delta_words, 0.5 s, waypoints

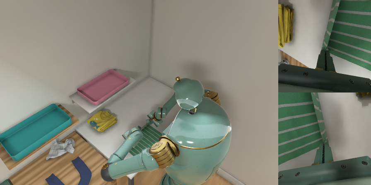R 95 1266 1051, -35 88 31, -65 -47 60, 2. L -75 1265 874, -33 88 34, 64 47 -61, 2. Base. Camera 2106, 1 67 74, 100 -1 0

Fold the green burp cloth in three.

R right 13 down 19 near 11 tipaway 7 ccw 1 tipleft 7 close 2 L right 12 down 19 near 13 tipaway 7 tipleft 7 close 2 B499500500
